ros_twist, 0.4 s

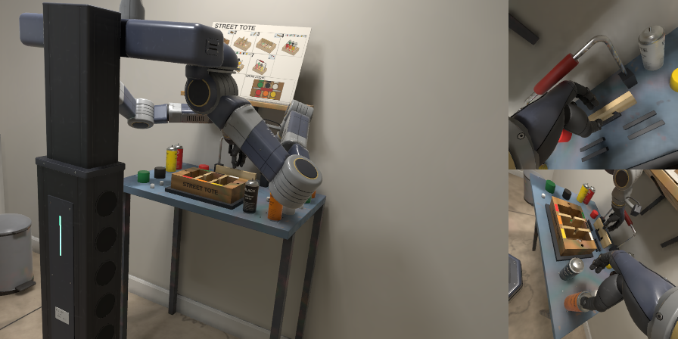R 374 -270 149, 1 1 -100, 68 73 1, 60, tips 15 9 124, 24 84 126, 6 85 125, -10 40 66, -22 39 60. L 629 -25 84, 0 0 -100, -100 0 0, 26, tips 15 -26 124, 24 -67 125, 7 -67 126, -10 -41 66, -21 -40 60. Base. Camera -727 -706 460, 88 39 -25, 43 -90 11

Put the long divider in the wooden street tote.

right_twist: {linear: {x: -0.033, y: -0.080, z: -0.036}, angular: {x: -0.01, y: 0.02, z: -0.24}}
right_gripper: {position: 0.060}
right_thumb: {thumb_x: 0.000, thumb_y: 0.000, thumb_z: 0.000}
right_index: {index_x: 0.000, index_y: 0.000, index_z: 0.000}
right_middle: {middle_x: 0.000, middle_y: 0.000, middle_z: 0.000}
right_ring: {ring_x: 0.000, ring_y: 0.000, ring_z: 0.000}
right_little: {little_x: 0.000, little_y: 0.000, little_z: 0.000}
left_twist: {linear: {x: 0.000, y: 0.000, z: 0.000}, angular: {x: 0.00, y: 0.00, z: 0.00}}
left_gripper: {position: 0.027}
left_thumb: {thumb_x: 0.000, thumb_y: 0.000, thumb_z: 0.000}
left_index: {index_x: 0.000, index_y: 0.000, index_z: 0.000}
left_middle: {middle_x: 0.000, middle_y: 0.000, middle_z: 0.000}
left_ring: {ring_x: 0.000, ring_y: 0.000, ring_z: 0.000}
left_little: {little_x: 0.000, little_y: 0.000, little_z: 0.000}
cmd_vel: {linear: {x: 0.000, y: 0.000}, angular: {z: 0.000}}
